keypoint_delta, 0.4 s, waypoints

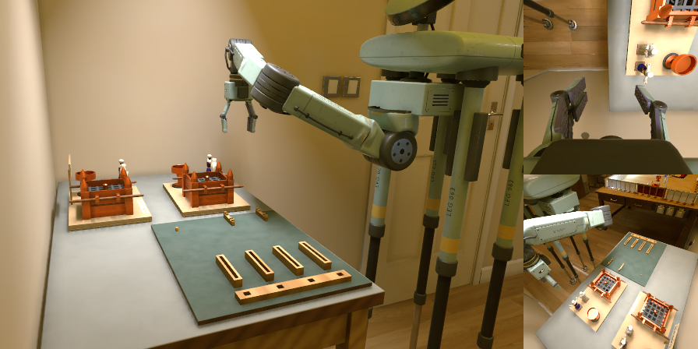R -72 189 1336, -1 100 0, -92 -1 -40, 80. Base. Camera 383, 1 25 97, 100 -3 0

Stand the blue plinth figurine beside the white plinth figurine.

R502500501503500500503501500
